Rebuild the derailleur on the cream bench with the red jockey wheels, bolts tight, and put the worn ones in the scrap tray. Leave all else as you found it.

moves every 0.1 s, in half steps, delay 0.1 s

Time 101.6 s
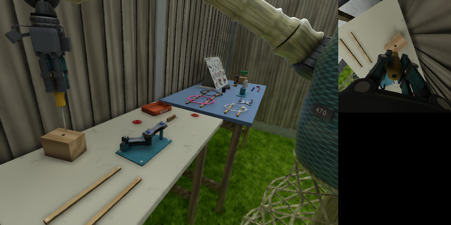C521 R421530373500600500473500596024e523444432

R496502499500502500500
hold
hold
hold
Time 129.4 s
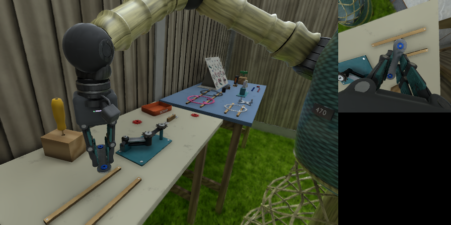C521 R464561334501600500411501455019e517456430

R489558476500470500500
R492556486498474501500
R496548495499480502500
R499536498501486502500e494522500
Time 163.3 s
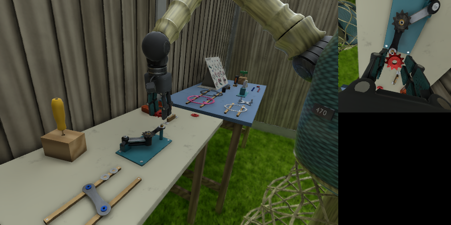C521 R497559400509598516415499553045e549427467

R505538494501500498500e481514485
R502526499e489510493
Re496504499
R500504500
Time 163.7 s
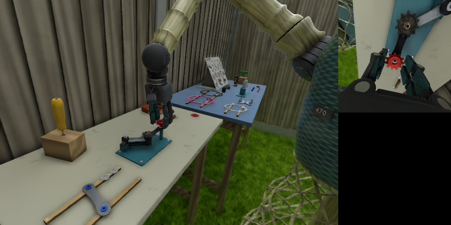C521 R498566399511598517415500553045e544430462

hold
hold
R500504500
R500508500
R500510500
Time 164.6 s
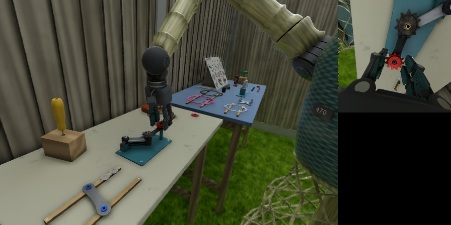C521 R498568399511598517415500553045e542430461

R502504501497500503500
R503504503488500508500
R503506503481500512500e531510560
R504508505479500513500
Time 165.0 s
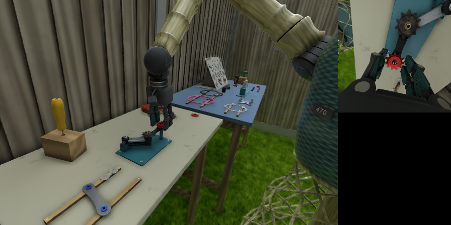C521 R498568399508599513415500553045e544430465

R503512503481500512500
R502512501487500506500
R500512500
R500510500500500500504
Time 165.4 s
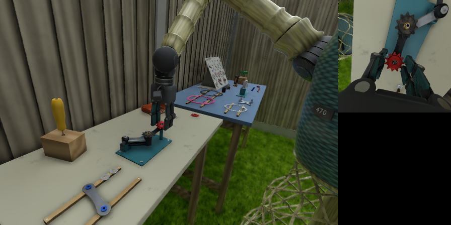C521 R499569400500600500415500553045e550433475

hold
hold
hold
hold
R500504500
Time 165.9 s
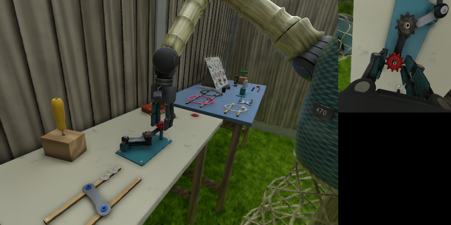C521 R499569400499600500415500553045e550433475

R500502500500500500510
R500502500500500500509
hold
hold
hold
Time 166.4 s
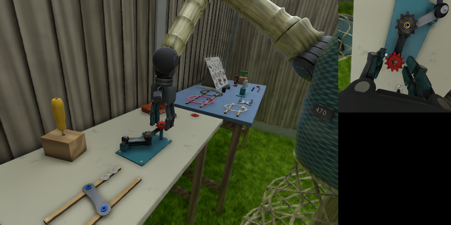C521 R499569400500600500415500553054e550433475

hold
R500490500
R500480500
R502478499
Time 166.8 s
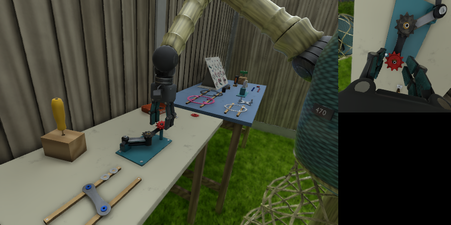C521 R499567400500600500415500553054e550433475

R502484499
R500492500
hold
hold
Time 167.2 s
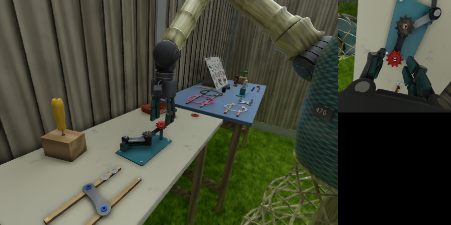C521 R499564400500600500415500553054e552431476

R500502500500500500462
hold
hold
hold
hold
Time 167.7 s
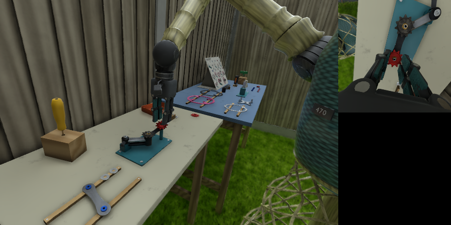C521 R499564400500600500415500553018e552431476

hold
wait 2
R500510500
R500518500e492510500
R499518498e492510500
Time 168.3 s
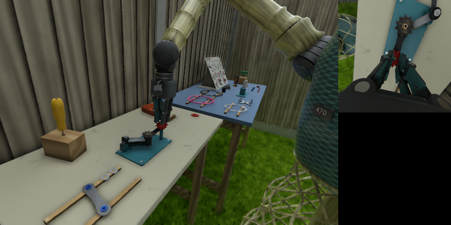C521 R499565400500600500415500553016e552431476

R501512498
R502510499
R502510499
hold
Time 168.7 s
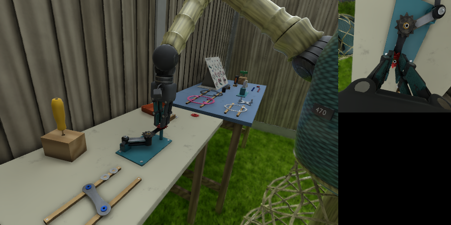C521 R499567400500600500415500553016e550433476

hold
R500498500
R500492500500500500538
R500488500
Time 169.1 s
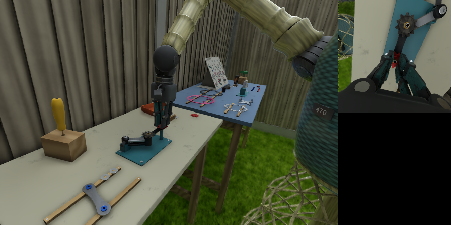C521 R499568400500600500415500553016e551433476

R499488498
R499494498
hold
hold
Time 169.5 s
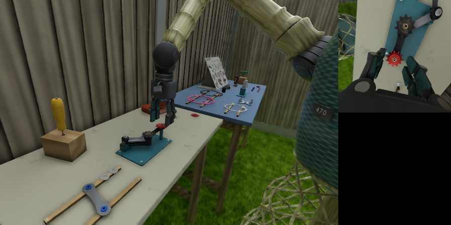C521 R499565400500600500415500553054e552431476

hold
hold
R499478498
R495460491500500500504e518486505
R482474468e492494481
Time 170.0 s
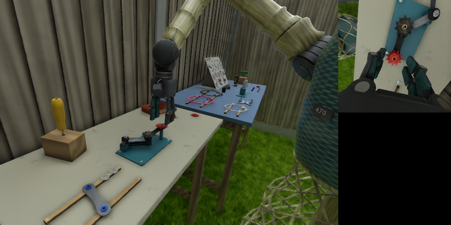C521 R498562400500600500415500552054e553431477

R467500445e463502455
R461518439e452508446
R467520447e456512453
R476516461
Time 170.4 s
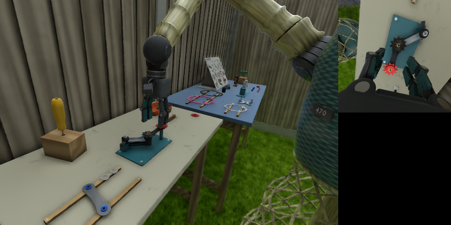C521 R492562389500600500415500553058e547431469

R482514470
R487512477
R491510484
hold
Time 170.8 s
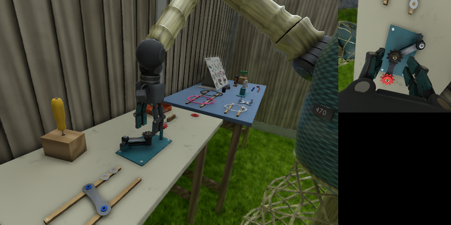C521 R488564383500600500415500553058e541433462

hold
hold
hold
R499514498
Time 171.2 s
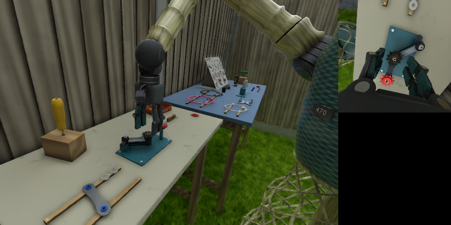C521 R488564383500600500415500553058e540433461

R499524498
R500528500
R500524500
R502514499
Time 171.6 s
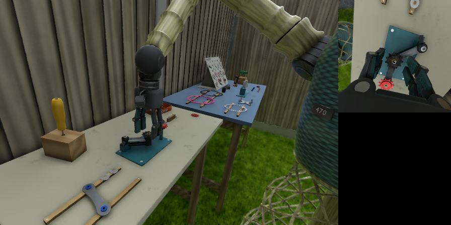C521 R488569382500600500415500553058e539434460

Re499504504
hold
R500502500500500500481
hold
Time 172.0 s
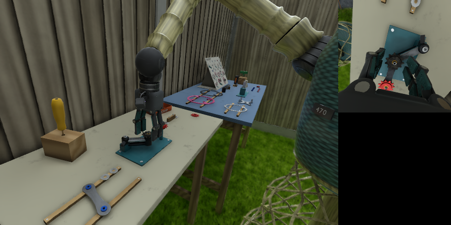C521 R488570382500600500415500553058e538435460

hold
hold
hold
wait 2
R500498500
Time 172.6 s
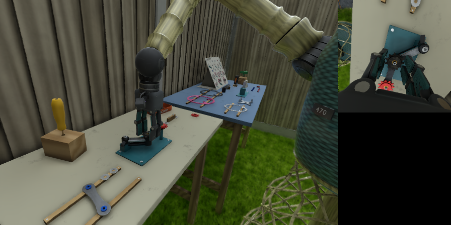C521 R488570382500600500415500553045e538435460

R500496500
R502496499
R501494498
R499494498
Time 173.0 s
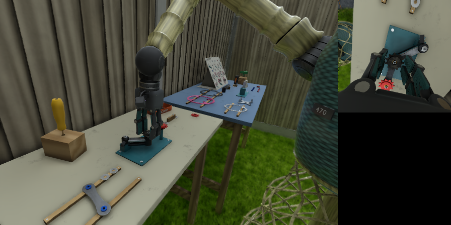C521 R488569382500600500415500553045e538435460

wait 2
R500502500
hold
R500498500
R500484500
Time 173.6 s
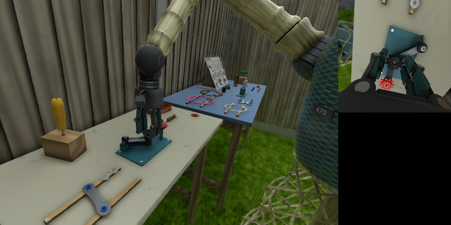C521 R488568382500600500415500553045e539434460

R501466504
R501446523500504500500e535480531
R500440548500506500500e549480552
R498462576499506498500e551492564
